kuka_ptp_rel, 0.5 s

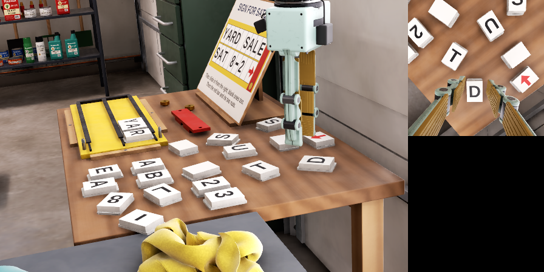R joints 13 64 54 1 64 -148, 1034 -237 79, -2 2 -100, 72 69 0, 52. Torso joints 69. Camera 587 -1341 456, 21 93 -30, 96 -25 -9

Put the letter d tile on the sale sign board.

PTP_REL {A1 0.70, A2 3.76, A3 -5.53, A4 -0.35, A5 1.65, A6 -8.49}
